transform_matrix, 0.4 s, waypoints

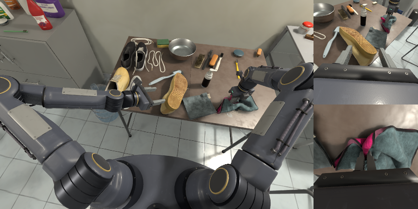R 550 -410 756, -1 0 -100, 26 -97 0, 6. L 446 32 913, 51 -72 -47, -82 -58 0, 70. Camera 42 6 1493, 52 4 -85, 8 -100 0
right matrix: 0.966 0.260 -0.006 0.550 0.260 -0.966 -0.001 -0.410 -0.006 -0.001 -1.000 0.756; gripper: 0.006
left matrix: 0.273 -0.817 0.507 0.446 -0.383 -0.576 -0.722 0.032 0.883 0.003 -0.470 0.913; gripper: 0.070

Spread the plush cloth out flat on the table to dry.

right matrix: 0.967 0.256 0.002 0.524 0.256 -0.967 -0.001 -0.462 0.001 0.002 -1.000 0.756; gripper: 0.005
left matrix: 0.273 -0.818 0.507 0.446 -0.383 -0.576 -0.722 0.032 0.883 0.003 -0.470 0.914
